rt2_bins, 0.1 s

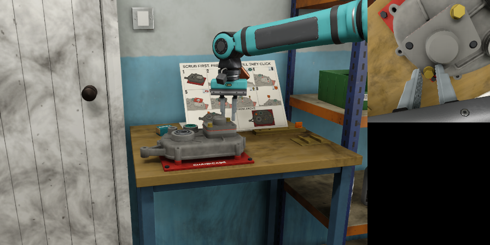R 696 124 115, 0 0 -100, 71 70 0, 22. Camera -39 819 360, 79 -56 -25, -58 -81 -2

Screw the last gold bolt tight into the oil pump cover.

0 128 128 128 128 128 171 205
